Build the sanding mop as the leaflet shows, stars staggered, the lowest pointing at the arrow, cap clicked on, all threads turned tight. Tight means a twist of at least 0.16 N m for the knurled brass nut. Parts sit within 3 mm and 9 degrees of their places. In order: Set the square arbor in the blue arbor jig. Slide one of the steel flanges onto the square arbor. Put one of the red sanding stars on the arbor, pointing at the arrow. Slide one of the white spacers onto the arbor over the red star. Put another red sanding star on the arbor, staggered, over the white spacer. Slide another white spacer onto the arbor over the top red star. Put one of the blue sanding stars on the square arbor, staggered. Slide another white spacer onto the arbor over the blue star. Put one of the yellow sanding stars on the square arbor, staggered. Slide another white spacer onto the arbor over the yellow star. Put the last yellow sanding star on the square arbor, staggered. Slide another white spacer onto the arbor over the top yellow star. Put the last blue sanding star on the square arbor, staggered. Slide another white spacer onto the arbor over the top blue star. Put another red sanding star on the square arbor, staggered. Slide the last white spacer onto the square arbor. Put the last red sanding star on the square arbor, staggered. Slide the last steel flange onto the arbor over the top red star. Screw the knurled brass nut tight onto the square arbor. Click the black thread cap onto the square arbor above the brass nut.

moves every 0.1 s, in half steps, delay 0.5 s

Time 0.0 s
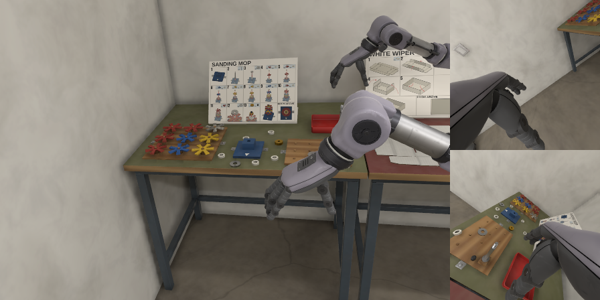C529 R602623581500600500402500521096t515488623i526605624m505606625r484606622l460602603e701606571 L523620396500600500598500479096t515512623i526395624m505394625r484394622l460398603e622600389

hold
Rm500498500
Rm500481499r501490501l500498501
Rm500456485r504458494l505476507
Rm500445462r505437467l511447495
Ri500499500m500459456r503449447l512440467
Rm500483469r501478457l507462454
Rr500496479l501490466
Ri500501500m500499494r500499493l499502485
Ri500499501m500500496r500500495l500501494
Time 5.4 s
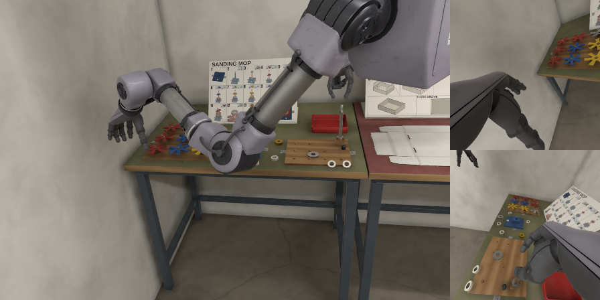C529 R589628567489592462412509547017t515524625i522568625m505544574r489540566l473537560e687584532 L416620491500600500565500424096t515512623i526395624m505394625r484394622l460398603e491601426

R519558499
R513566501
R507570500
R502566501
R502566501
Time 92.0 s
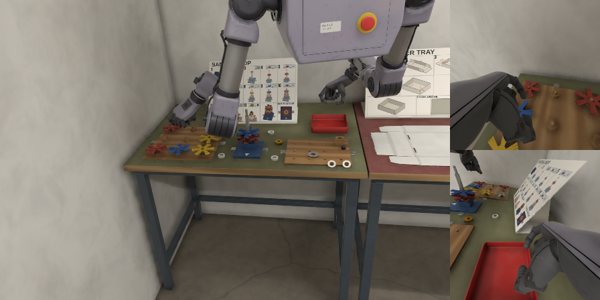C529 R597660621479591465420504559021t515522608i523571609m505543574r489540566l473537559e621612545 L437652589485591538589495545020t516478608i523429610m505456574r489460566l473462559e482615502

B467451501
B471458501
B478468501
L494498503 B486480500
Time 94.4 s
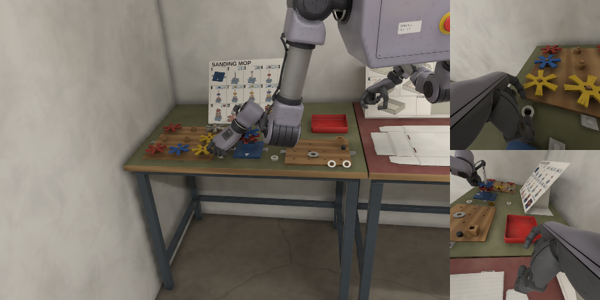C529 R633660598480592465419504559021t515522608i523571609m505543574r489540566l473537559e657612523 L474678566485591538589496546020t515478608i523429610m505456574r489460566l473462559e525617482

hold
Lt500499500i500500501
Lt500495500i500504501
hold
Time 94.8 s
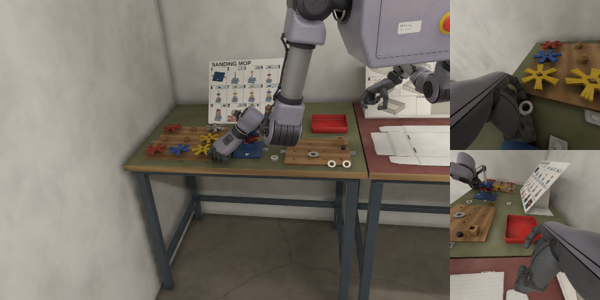C529 R633660598479591465419504559021t515522608i523571609m505543574r489540566l473537559e657612523 L474682566485591538589496546020t516478608i523430609m505456574r489460566l473462559e526617483

Li500504501
L502506500i500505500
Li500505500
Lt500499500i500505500
Lt500502500i500506500
Lt500497498i500505497
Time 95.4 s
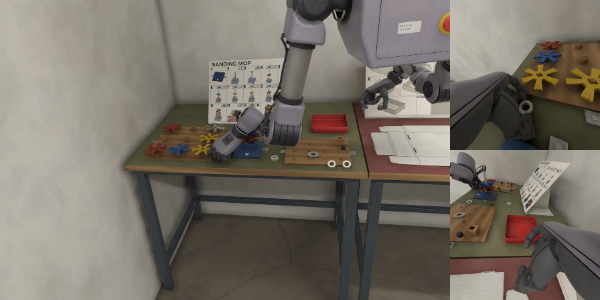C529 R633660598479591465419504559021t515522608i523571609m505543574r489540566l473537559e657612523 L474682566484591538589496546014t516474609i523432610m505456574r489460566l473462559e527618483

Lt501492497i500509495m500500497r500500497l500500497
L506504499t501490496i499509495
L504488499t501493498i500506498m500500497r500500497
L502466500500500500500t501492498i499507498m500500497r500500497l500500498
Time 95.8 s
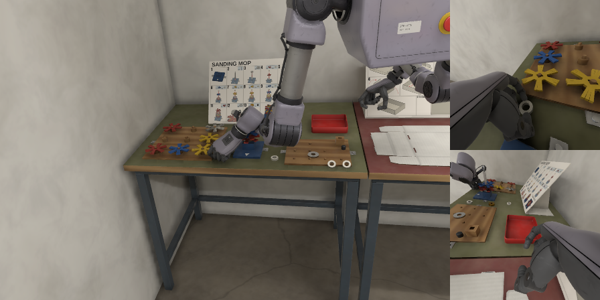C529 R633660598479591465419504559021t515522608i523571609m505543574r489540566l473537559e657612523 L473682566484591538589497546013t516473609i523434610m505456574r489460566l473462559e526618483

L500438502t502491497i499508497m500500497l500500498
L504418501500502500500m500500497r500500497l500500498
L507394503t502490496i499510495m500500497r500499497l500499498
L511378504500502500500t502489496i499511495m500500497l500499498
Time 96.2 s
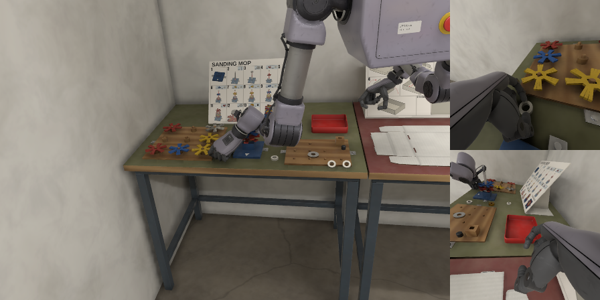C529 R633660598479591465419504559021t515522608i523571609m505543574r489540566l473537559e657612523 L474682566485591538589496546011t515472608i522436609m505456571r489460563l473462557e526618483

L515366508500504500500t503488495i499512494m500500497r500499498l500499498
L524370511500508500500t503487495i499513494r500499498l500499498
L541382514500512500500m500499498
L560402521498516498500t503486494r500499499l500499499
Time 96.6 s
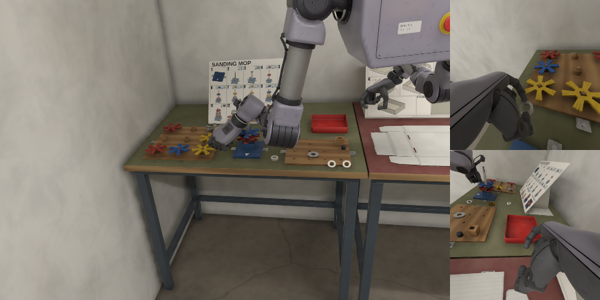C529 R633660598479591465419504559021t515522608i523571609m505543574r489540566l473537559e657612523 L475668566485591538589496545010t515471608i522436609m505456568r489460560l473462554e525617480

L579436527498520498500
L590464531500524500500
L581488526500522500500
L562500521500516500500
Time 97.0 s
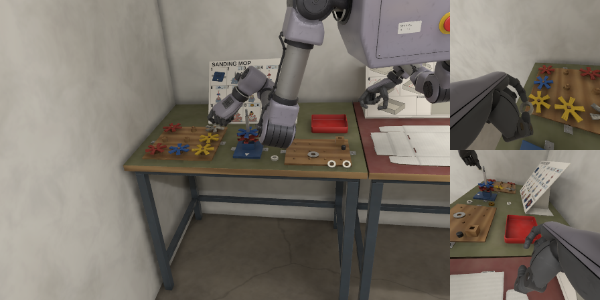C529 R633660598479591465419504559021t515522608i523571609m505543574r489540566l473537559e657612523 L479642567486591539591496541010t515471608i522436610m505456564r488459557l472461552e521616480

L536518513500510500500
L517530506t503491497i499510495m500500499r500499499
L506524501t503494498i500507497l500499499
L502510500
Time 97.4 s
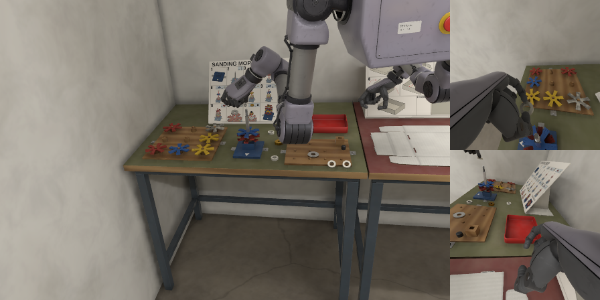C529 R633660598480591465419504559021t515522608i523571609m505543574r489540566l473537559e657612523 L495630573493591540596496528010t514471608i522436610m505455563r488458556l472460551e535619487

hold
L500500500
hold
L500506502
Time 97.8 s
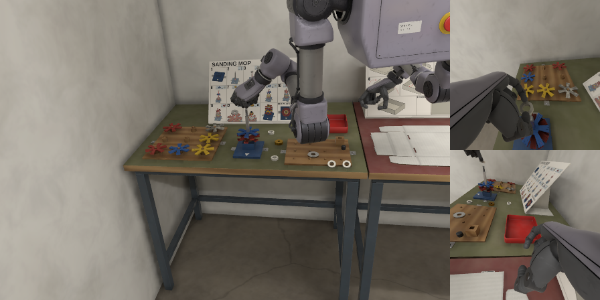C529 R633660598480591465419504559021t515522608i523571609m505543574r489540566l473537559e657612523 L502634575495592540597496522010t515471608i522436610m505455563r488457556l472460551e547619488

L502512502
L502522500
L502530500
L500536500
L500540500
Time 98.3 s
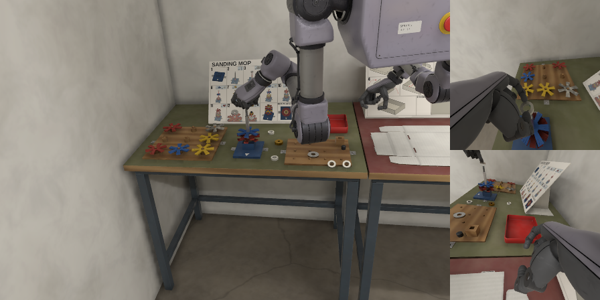C529 R633660598480591465419504559021t515522608i523571609m505543574r489540566l473537559e657612523 L502634575495591540597496522010t516471609i522436610m505455562r488457555l472459550e547619487

L500534500
L500532498
L500540500
L500552500
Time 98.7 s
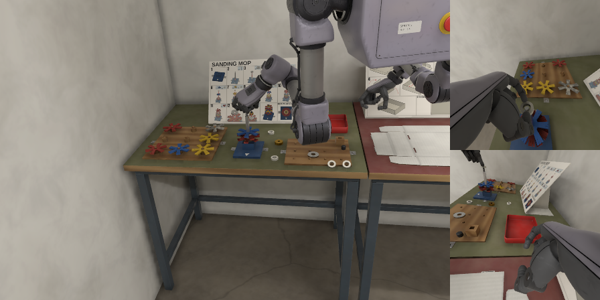C529 R633660598480591465419504559021t515522608i523571609m505543574r489540566l473537559e657612523 L502639575495592540597496522010t516471609i522436610m505455562r488457555l472459550e547619486

L500560500
L500558500
L500544500
L500526498
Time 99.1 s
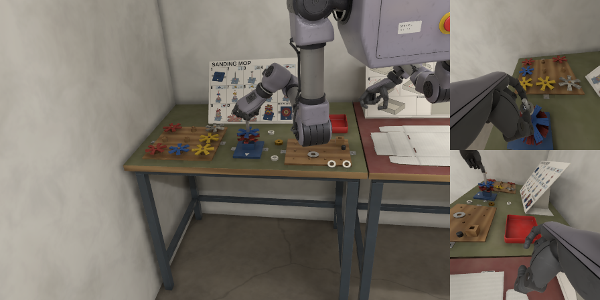C529 R633660598480591465419504559021t515522608i523571609m505543574r489540566l473537559e657612523 L502646575495592540597496522010t516471609i522436610m505455562r488457555l472459550e547619484

L500512500
L500504500
L500502500
hold
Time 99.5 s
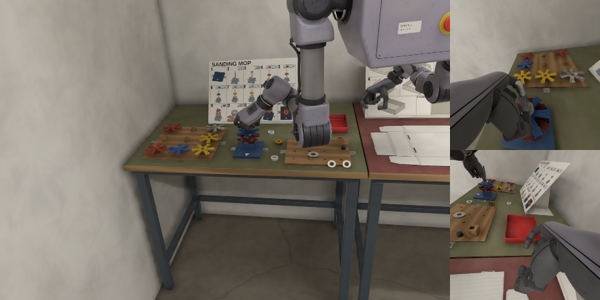C529 R633660598480591465419504559021t515522608i523571609m505543574r489540566l473537559e657612523 L502658575495592540597496522010t516471609i522437610m505455562r488457555l472459550e547619482

Lt501495498i500505497
L500500500t500498499i500502499
Lt500501500i500499500
L500498500
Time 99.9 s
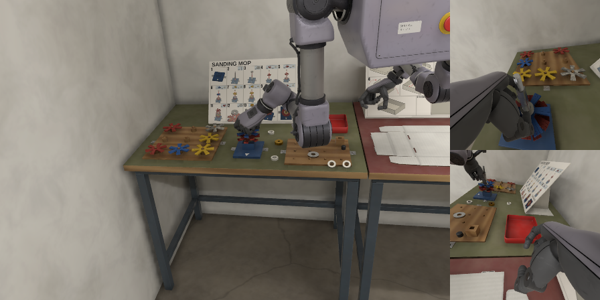C529 R633660598480591465419504559021t515522608i523571609m505543574r489540566l473537559e657612523 L502660575495591540597496522010t516471609i522437610m505455562r488457555l472459550e547619482

L500496500t500501500i500498500
L500488498t500502500i500497500m500501502r500501502l500501501
L501478490t500506500i501494500m500501506r500501505l501502505
L501472467i501494500m500501508r500501506l501502506
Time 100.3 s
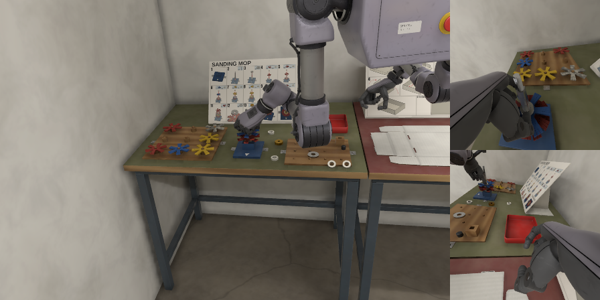C529 R633660598480591465419504559021t515522608i523571609m505543574r489540566l473537559e657612523 L502660575495591540597496522011t516472609i522437610m505455562r488457555l472459550e547619481

L504474447m500501507r500501505l501502506
L503478441m500500506r500501505l500501504
L503484451r500501504l500501503
L500490474r500501503
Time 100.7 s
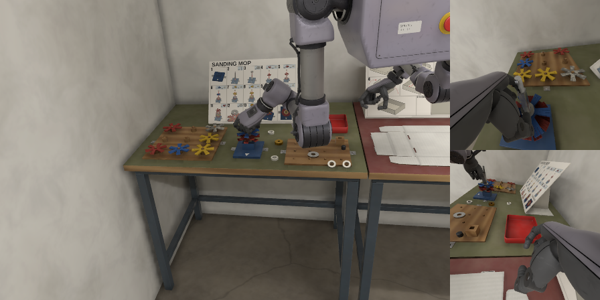C529 R633660598480591465419504559021t515522608i523571609m505543574r489540566l473537559e657612523 L502658575495591540597496522013t516473609i523434610m505456563r488458556l472460551e547619481

L501496492m500500501
hold
hold
hold
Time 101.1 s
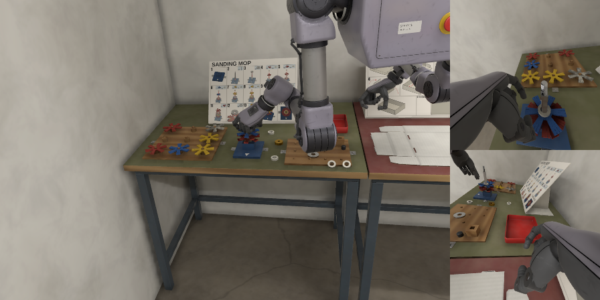C529 R633660598479591465419504559021t515522608i523571609m505543574r489540566l473537559e657612523 L503653565495591540597496522020t516478609i523429610m505457573r489459564l473462558e548619473

Lt500502503i500497505
Lt500511512i501486514
Lt499524515i502474515
Lt500528510i502475508
Lt500522502i502483500
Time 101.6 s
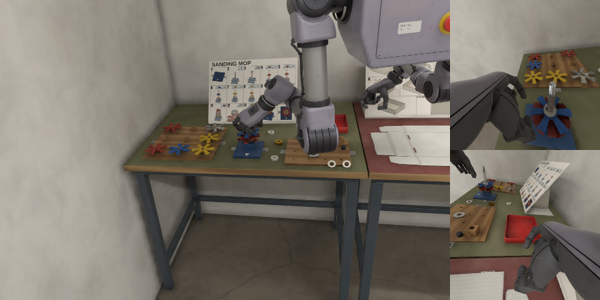C529 R633660598480591465419504559021t515522608i523571609m505543574r489540566l473537559e657612523 L503653563495591540597496522020t516478609i523429610m505457574r489460566l473463559e548618470

hold
hold
Lt500502500
Li500499500
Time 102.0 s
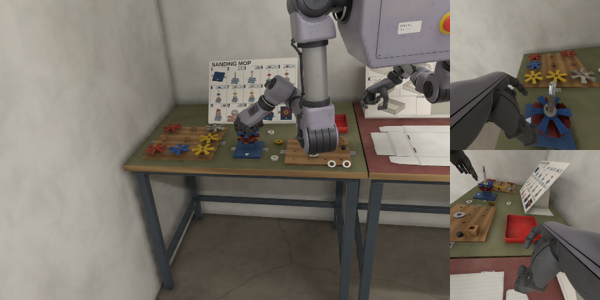C529 R633660598480591465419504559021t515522608i523571609m505543574r489540566l473537559e657612523 L503653563495591540597496522049t515495623i525407626m505457574r489460566l473463559e548618470

hold
L498500500t500493501i499506501
L484496500500508500500t500489501i499510501
L466492503500516500500t500487501i499512501
L440490507500530500500t500489500i499510500
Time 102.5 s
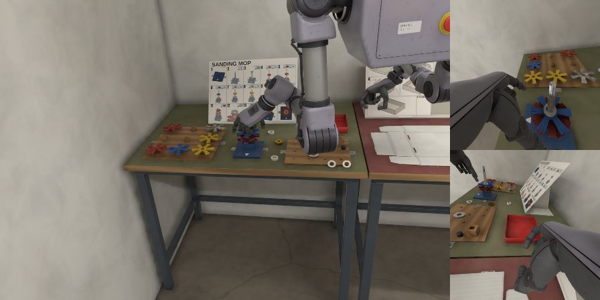C529 R633660598480591465419504559021t515522608i523571609m505543574r489540566l473537559e657612523 L503653563495591540597496522070t515512623i526396624m505457574r489460566l473463559e548618470

L421490514500540500500t500489500i499510500
L411492525500550500500t500493500i499510500
L413496537500554500500t500493500i500505500
L420506548500556500500t500497500
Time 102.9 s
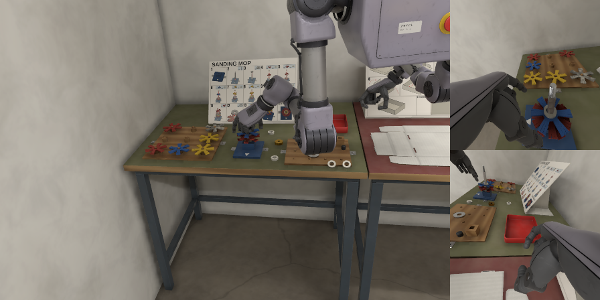C529 R633660598480592465419504559021t515522608i523571609m505543574r489540566l473537559e657612523 L501652563496592540598496518059t515504624i525403626m505457574r489460566l473463559e546618469

L428514557500554500500t500491500i499507500m500500499r500500499l500500499
L435520566502554498500t500499500i500502500m500500501r500500501l500500501
L440524574502554498500t500495500i499506500m500500499r500500499l500499500
L444526575502550500500t500503500i500498500m500500501r500500501l500500501
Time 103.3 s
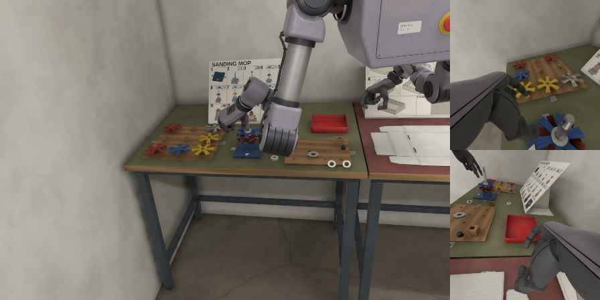C529 R633660598479591465419504559021t515522608i523571609m505543574r489540566l473537559e657612523 L486651567508592539599496489040t515492624i524416626m505457574r489460566l473463559e520614464

L452526570500546502500
L459524563500542500500
L462522558502538500500
L472524543502526500500
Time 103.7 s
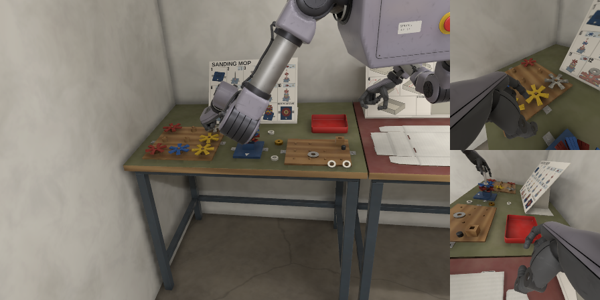C529 R633660598480592465419504559021t515522608i523571609m505543574r489540566l473537559e657612523 L472654579524591533587495451033t515486624i523420626m505457574r489460566l473463559e496602468

L485530524500514502500
L497524509500508502500
L501510504
L500502500500500500500
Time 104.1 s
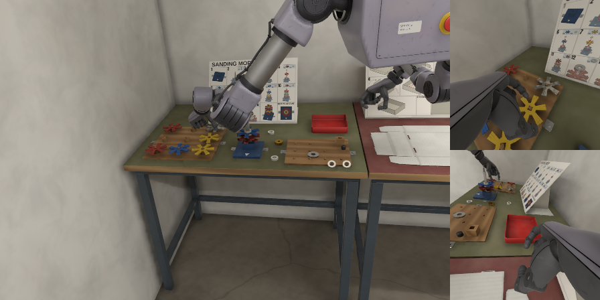C529 R633660598480592465419504559021t515522608i523571609m505543574r489540566l473537559e657612523 L463659592533591524567495426035t515488624i524419626m505457575r489460566l473463560e491601484

L500500500
L500502500
L500512500
L500526500
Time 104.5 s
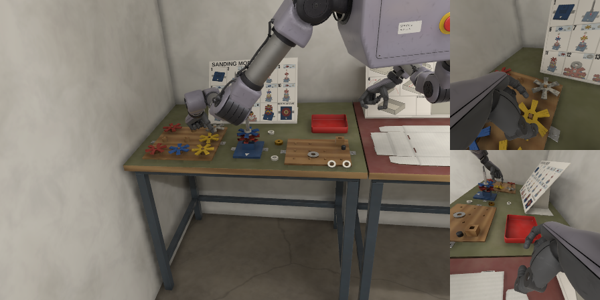C529 R633660598480592465419504559021t515522608i523571609m505543574r489540566l473537559e657612523 L460663597535591521559496419036t515489624i524419626m505457575r489460566l473463560e492601494

L500538500
L500544498
L500536500
L500524500
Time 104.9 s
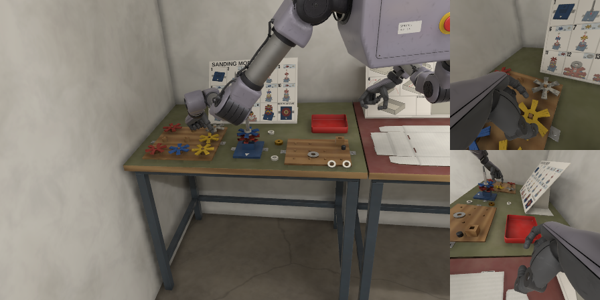C529 R633660598480591465419504559021t515522608i523571609m505543574r489540566l473537559e657612523 L460664597535591521559496419036t515489624i524419626m505457575r489460566l473463560e492601495

L500512500
hold
L500500500
hold
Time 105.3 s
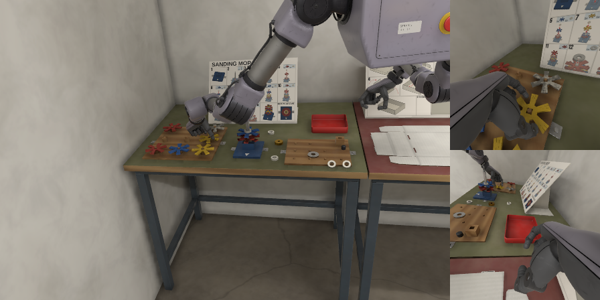C529 R633660598480592465419504559021t515522608i523571609m505543574r489540566l473537559e657612523 L460672597535591521559495419036t515489624i524419626m505457575r489460566l473463560e495602498

Lt500498500i500501500
Lt500495500i500505500
Lt500495500
Lt500496500i500505500
Lt500497500i500505500
Lt500497500i500505500
Lt500497500i500505500
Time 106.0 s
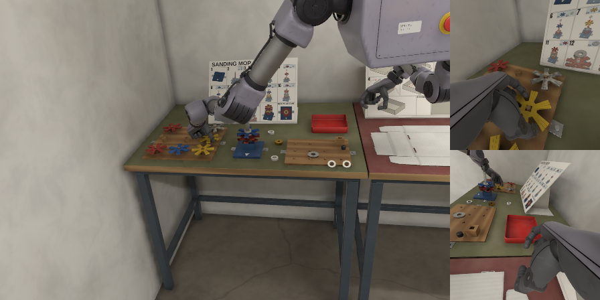C529 R633660598480591465419504559021t515522608i523571609m505543574r489540566l473537559e657612523 L460674597535591521559496420035t515488624i524419626m505457575r489460566l473463560e496603500

Lt500496500i500505500
Lt500496500i500506500
Lt500498500i500503499
Lt501493499i500508498m500500498r500500498l500500498
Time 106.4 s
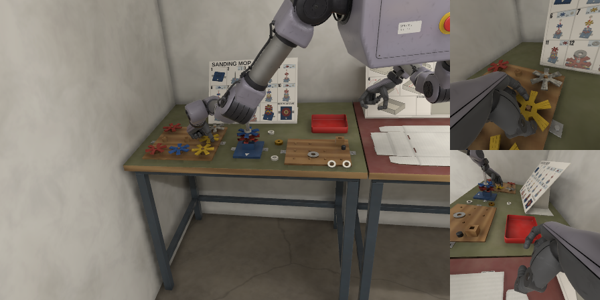C529 R633660598480591465419504559021t515522608i523571609m505543574r489540566l473537559e657612523 L460674597535591521559496420027t515483624i523425626m505457575r489460566l473463560e496603500

Lt501487497i499513496m500500497r500500497l500500497
Lt501484497i499515496m500500497
L500488500t501485497i499515496m500500497r500500497l500500497
L502474498i499515496m500500497r500500497
L507460495500492500500t503486497m500500497l500500498
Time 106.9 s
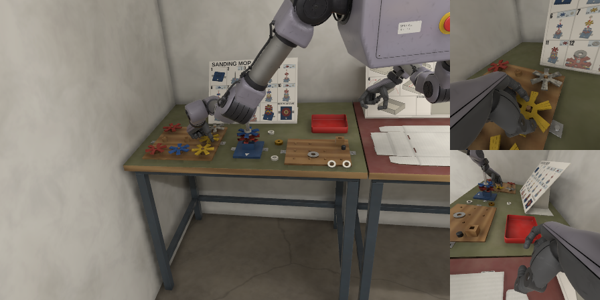C529 R633660598480591465419504559021t515522608i523571609m505543574r489540566l473537559e657612523 L460674597535591521559496420023t515481624i523430626m505457575r489460566l473463560e496603500

L517454489500484500500t503485497i499515496m500500497r500500497l500500498
L530450483500474500500
L538446480500468498500m500500497r500499497l500499498
L543442477500462498500
